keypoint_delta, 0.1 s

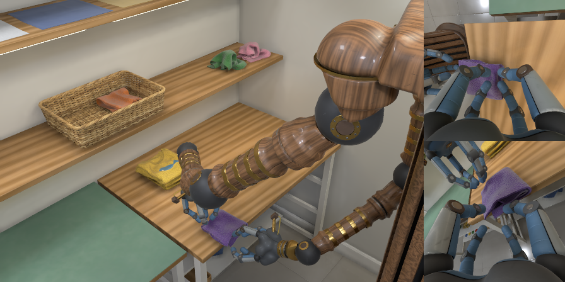R 75 1171 1073, -75 38 53, 37 92 -13, 59, tips 0 -39 179, 40 0 179, 0 39 179, -40 0 179. L -57 1134 1171, 20 96 -19, -98 19 -4, 28, tips 0 24 179, 24 0 178, 0 -24 179, -24 0 179. Base. Camera 1196, -2 55 83, 100 3 0

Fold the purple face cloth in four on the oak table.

R503503501506494514494504492t500500500i500500500m500500500r500500500 L498487500496501499504499499t500500500i500500501m500500499r500500500 B500500500
